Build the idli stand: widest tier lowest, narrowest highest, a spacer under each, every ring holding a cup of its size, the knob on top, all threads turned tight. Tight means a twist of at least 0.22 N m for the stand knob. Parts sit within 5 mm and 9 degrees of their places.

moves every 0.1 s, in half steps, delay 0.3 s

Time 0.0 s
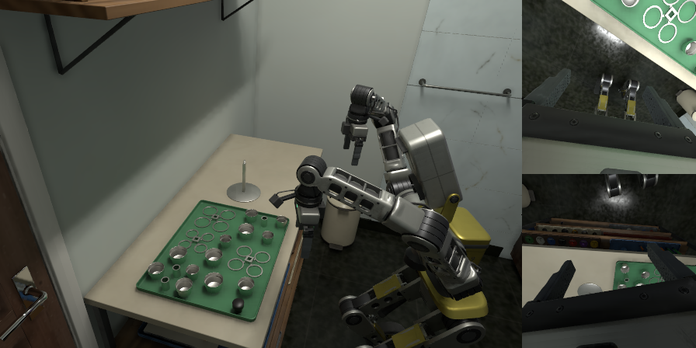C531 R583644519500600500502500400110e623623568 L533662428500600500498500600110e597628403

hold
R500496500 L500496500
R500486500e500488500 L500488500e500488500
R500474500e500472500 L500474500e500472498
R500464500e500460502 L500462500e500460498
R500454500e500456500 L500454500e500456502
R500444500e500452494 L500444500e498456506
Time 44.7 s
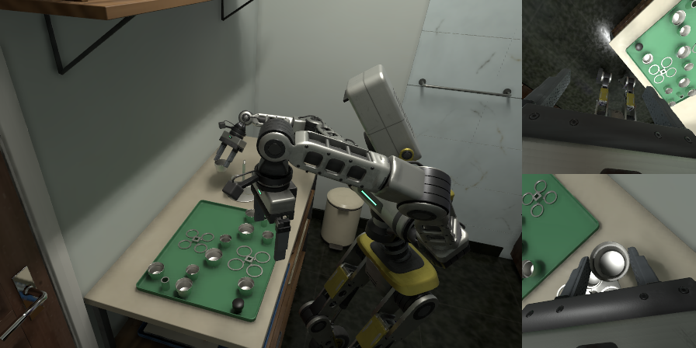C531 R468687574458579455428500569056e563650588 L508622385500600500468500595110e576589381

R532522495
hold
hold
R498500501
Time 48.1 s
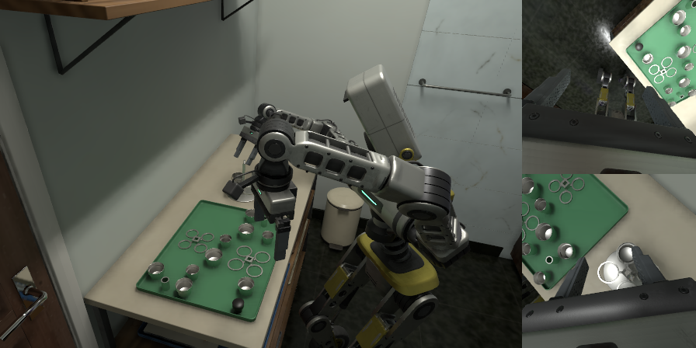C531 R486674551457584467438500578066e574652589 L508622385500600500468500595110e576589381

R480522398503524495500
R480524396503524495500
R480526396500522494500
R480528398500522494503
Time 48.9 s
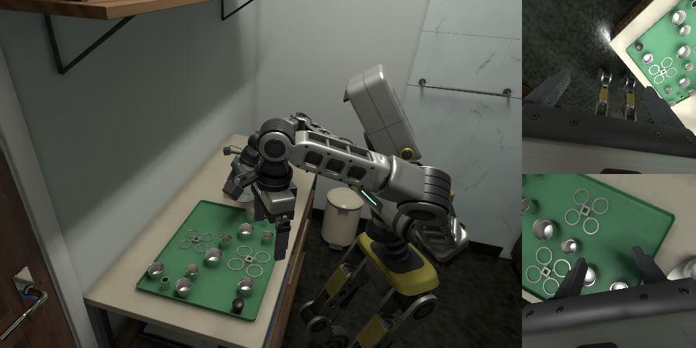C531 R477684506456588484466500594072e538640577 L507622385500600500468500595110e576589381

R479536400501520496500
R479536400501518496500
R479536402499518496500e441504392
R482538405499516496500e455502396
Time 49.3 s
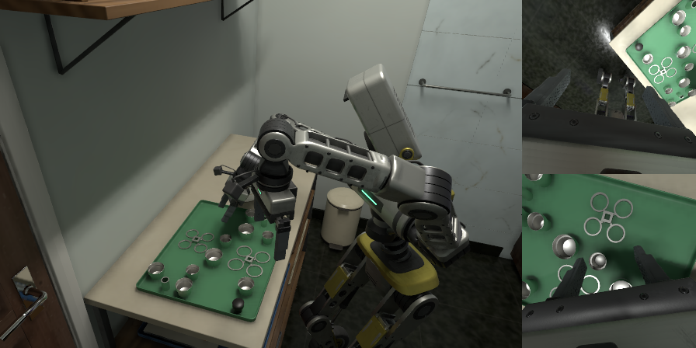C531 R472692485457590492481500598072e519637557 L507622385500600500468500595110e576588381

R486534425499512498500e469510417
R490528447499508498500e482514441
R495516472
hold
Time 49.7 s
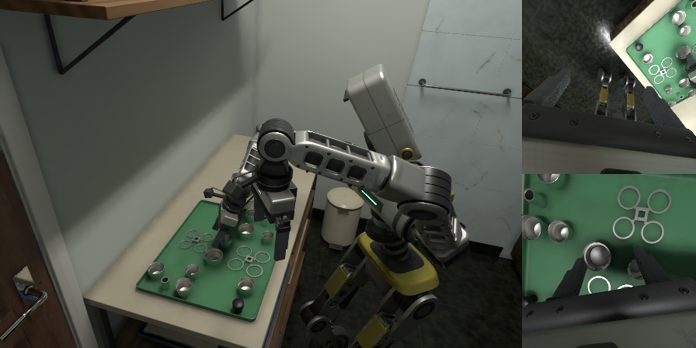C531 R468700465459591497493500600072e509638536 L507622385500600500468500595110e576589381

hold
hold
R500516500
R500532500
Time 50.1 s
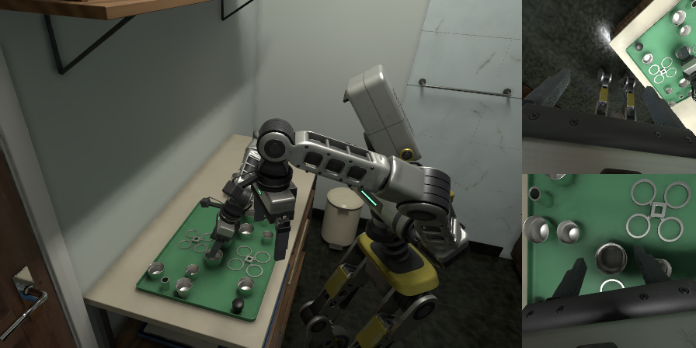C531 R468702462460591498495500600072e508639532 L508622385500600500468500595110e576589381

R500540500
R499536498
R500528500
R500518500
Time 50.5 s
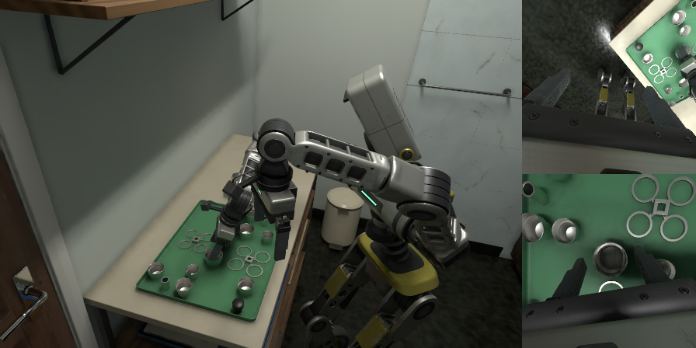C531 R468707462460591497494500600072e508642532 L507622385500600500468500595110e576589381

R500510500
hold
R500502500
R500500500500500500474
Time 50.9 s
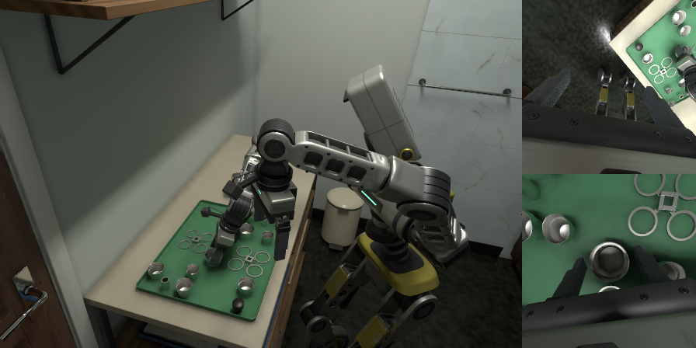C531 R468711462460591497494500600072e507644531 L507622385500600500468500595110e576589381

hold
hold
R500500500
hold
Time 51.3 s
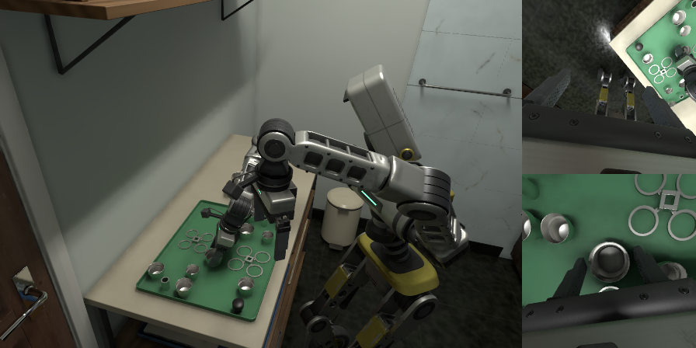C531 R468712462460591497494500600057e507644531 L507622385500600500468500595110e576589381

hold
R500474500
R504446505
R514430527
R525434553
R536448579
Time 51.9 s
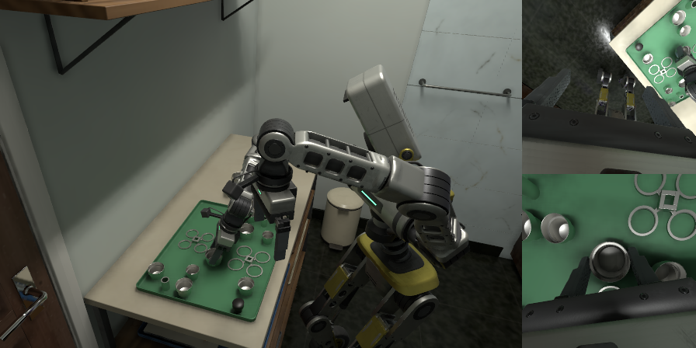C531 R467708462459591497494500600057e508642532 L507622385500600500468500595110e576589381

R542464594502502499500e540482593
R547476601e552486598
R547480603
R547484603
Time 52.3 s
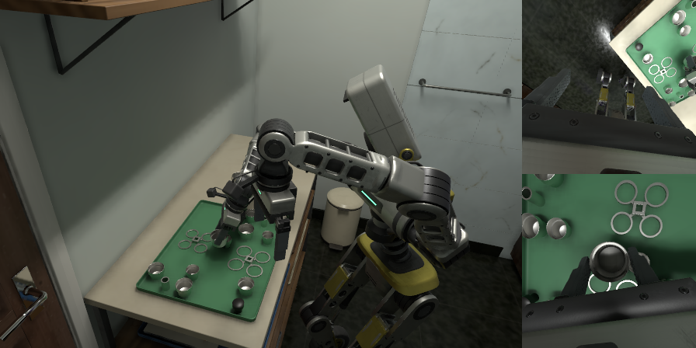C531 R474696475459591497495501600057e514637548 L507622385500600500468500595110e576588381

R545484604500502500500
R543488604
R542488607
R542490607
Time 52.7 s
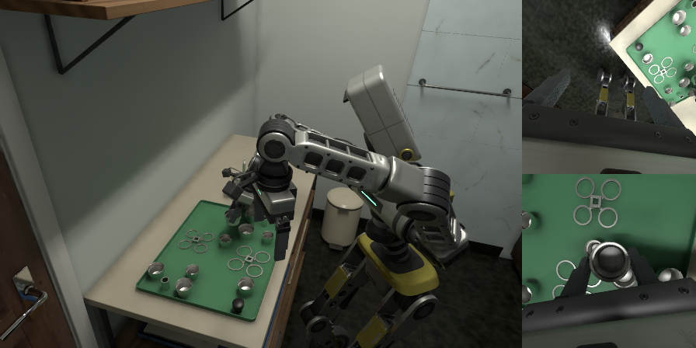C531 R484691496459591498495500600057e529638569 L507622385500600500468500595110e576589381

R540492607500502500500
R538494608
R536496608
R534500609501502498500e617540518
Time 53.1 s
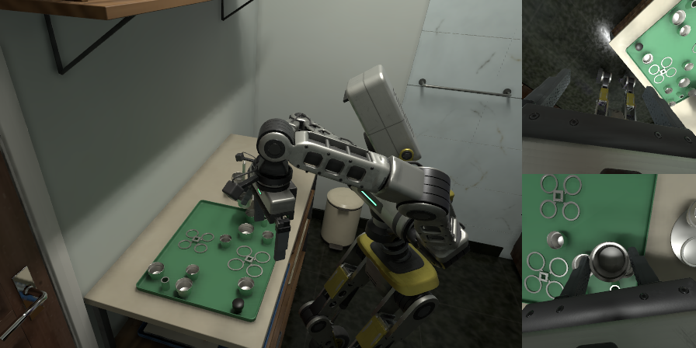C531 R493689519459591498496500600057e553645585 L507622385500600500468500595110e576589381

R532502609e612540507
R526504609e599532498
R520508611e585526491
R509518609500502500500e566518490
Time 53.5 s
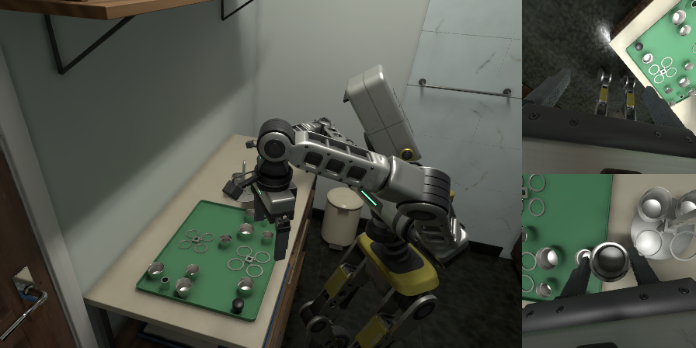C531 R500688542460591498497500600057e579653589 L508622385500600500468500595110e576589381

R495526603e539514491
R481532576
R471530545502500501500
R479520520
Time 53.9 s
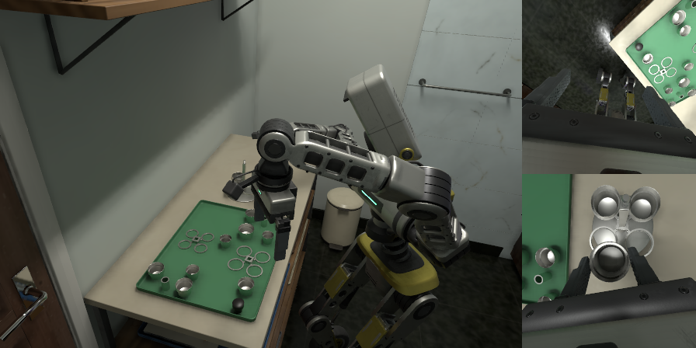C531 R504691565460592498498501600057e593658587 L508622385500600500468500595110e576589381

hold
R500500500
hold
R500502500
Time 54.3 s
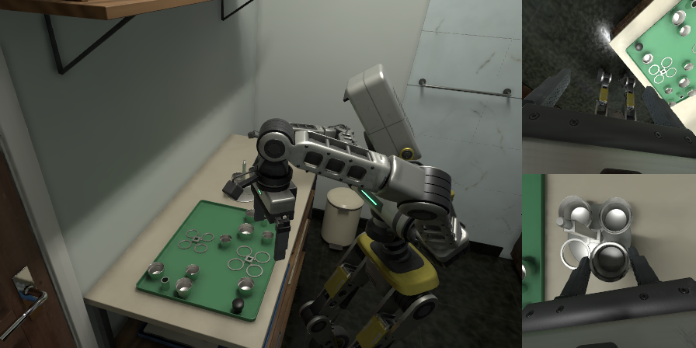C531 R499696574459591499498500600057e592657588 L507622385500600500468500595110e576588381

R500514500
R500526500
R498536501
R498540501e498506499
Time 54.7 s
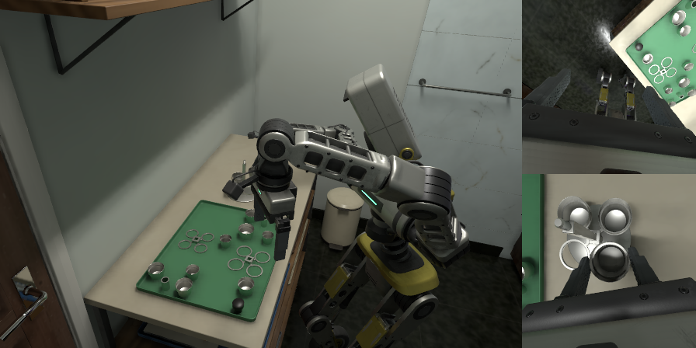C531 R499697574459591499498500600057e592657588 L508622385500600500468500595110e576588381

R500534500
R500522500
R502512499
R499506498500500500511
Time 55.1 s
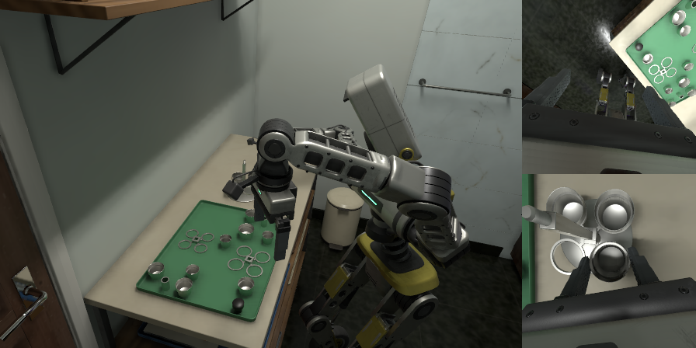C531 R499705574459591499498500600057e593658588 L507622385500600500468500595110e576589381

hold
R500500500
hold
hold
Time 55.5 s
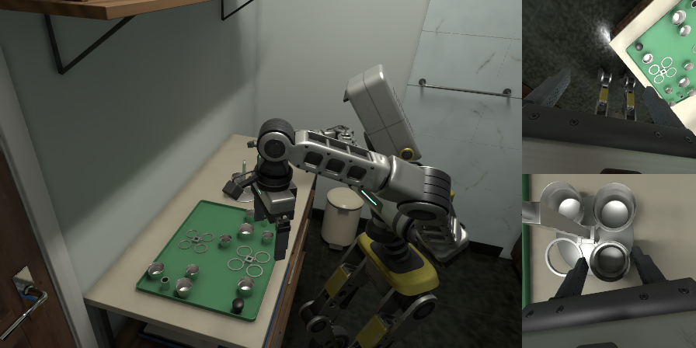C531 R499707574459591499498500600068e593658588 L507622385500600500468500595110e576589381

hold
R500474500
R499450496
R497436476500502500500e484496502
R497438451499504498500e474496505
R494458425500506500500e460492505
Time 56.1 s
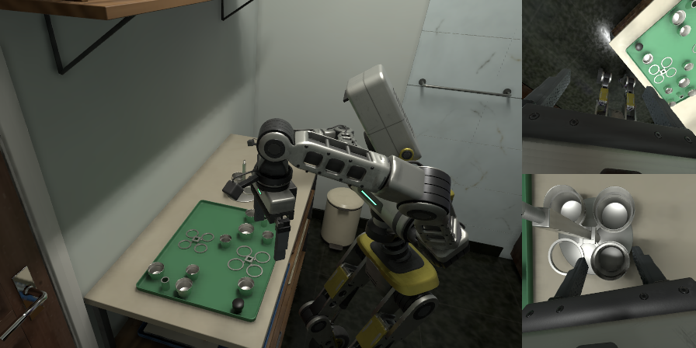C531 R499702574459591499498500600068e593657588 L508622385500600500468500595110e576589381

R492482403500506500500e448486506
R492496394500506500500e439480506
R492502394500506500503e426478502
R492506394500508500500
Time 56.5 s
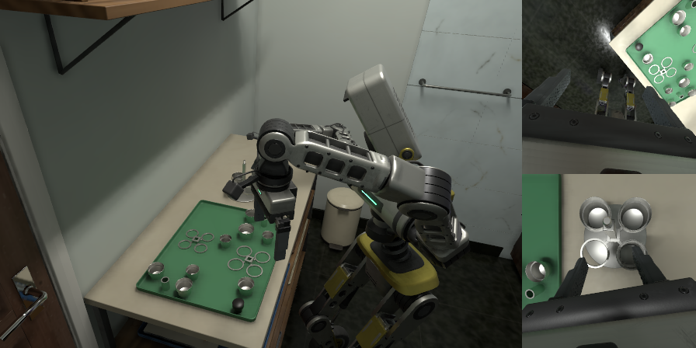C531 R498692559459591501502500600068e585655589 L508622385500600500468500595110e576589381

R493508392500508500500
R493512392498508499500
R492512394498508499500
R492514396498508501500
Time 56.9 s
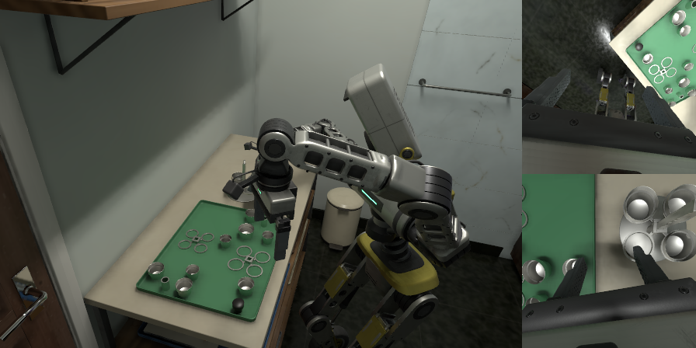C531 R496693536459591504507499600071e566649588 L508622385500600500468500595110e576588381

R492516394500508500500
R492518396500506500500
R492520403498506501500
R495522422
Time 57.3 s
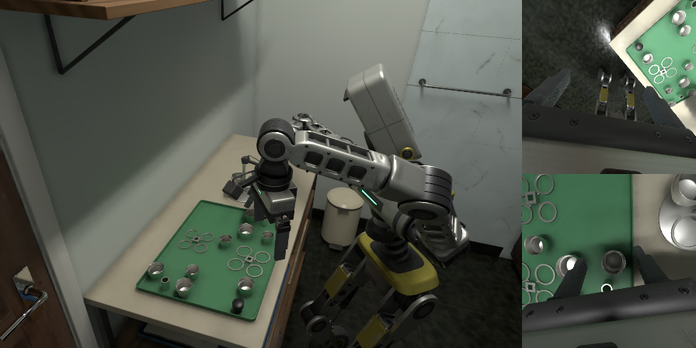C531 R495696514460591506513499599071e541641579 L508622385500600500468500595110e576588381

R497522445498504501500e451492449
R498514471
R500504492500500500500
R500500500
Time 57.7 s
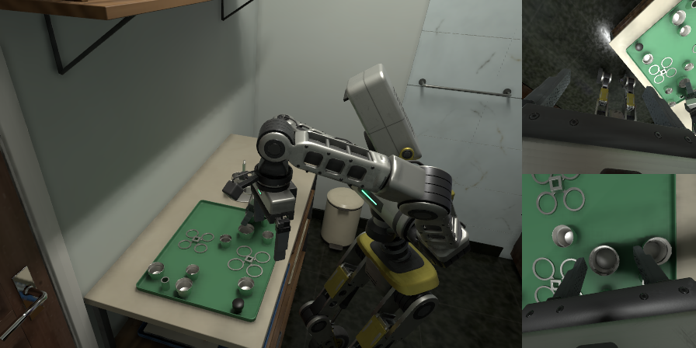C531 R493701497460591507517500599071e524639564 L507622385500600500468500595110e576588381

hold
R500502500
R501516502
R501530502
R500538500
